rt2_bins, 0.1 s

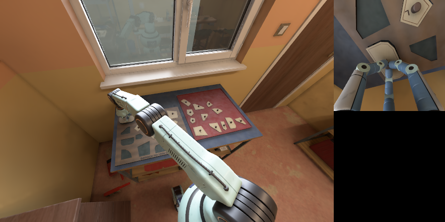R 592 391 42, 6 4 -100, -58 81 0, 6, tips 0 -12 146, 6 4 145, -12 6 146. Base. Head -13 52. Camera 45 193 754, 61 -14 -78, -22 -98 0

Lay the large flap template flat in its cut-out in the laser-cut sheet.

0 128 128 126 127 127 128 255 128 128 128 129 129 128 129 128 127 128 128 128 128 128
